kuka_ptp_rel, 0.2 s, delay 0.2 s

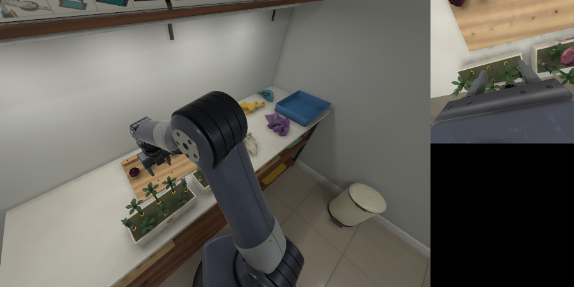R joints -42 37 78 -1 61 6, 434 333 214, 5 3 -100, 59 -81 1, 70. Torso joints 548. Base. Camera 20 145 774, 69 -8 -72, -11 -99 0

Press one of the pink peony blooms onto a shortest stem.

PTP_REL {A1 0.23, A2 5.60, A3 -5.15, A4 -0.04, A5 -3.15, A6 -1.02}
GRIP(70.2)
